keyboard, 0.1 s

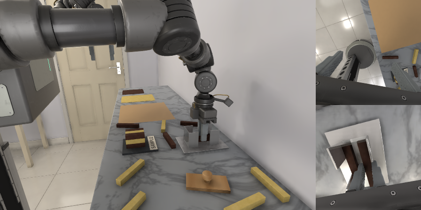R 155 311 579, 0 100 0, 16 0 -99, 16. L -289 29 929, 0 100 0, 93 0 -36, 110. Base. Camera 352, -1 30 95, 100 3 0

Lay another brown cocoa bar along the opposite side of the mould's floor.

R> d1 f2 s1 z15
